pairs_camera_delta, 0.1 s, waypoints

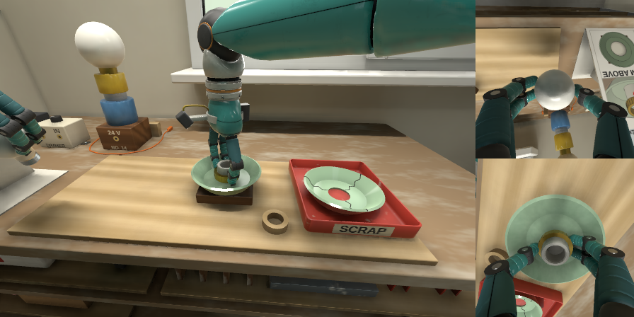R -23 24 408, 0 87 49, -38 -45 81, 45, tips 0 -31 145, 12 30 146, -12 31 146. L -348 -32 294, -11 60 79, -98 -19 1, 51, tips 0 35 145, 12 -33 146, -12 -32 146. Base. Head 9 29. Camera 278, 0 -87 -49

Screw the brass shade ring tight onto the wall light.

R: position x=+0 y=+0 z=+0 rotation rx=+0.1 ry=+34.6 rz=+19.2 grip=-15 thumb thumb_x=+0 thumb_y=+20 thumb_z=-6 index index_x=+0 index_y=-14 index_z=-3 middle middle_x=+0 middle_y=-16 middle_z=-4 | L: position x=+1 y=+0 z=+1 rotation rx=-0.5 ry=+0.0 rz=+0.0 grip=-14 thumb thumb_x=+0 thumb_y=-18 thumb_z=-5 index index_x=+0 index_y=+14 index_z=-2 middle middle_x=+0 middle_y=+15 middle_z=-4 | base forward=+0 left=+0 turn_left=+0.0 | head pan=+0.9 tilt=-0.8
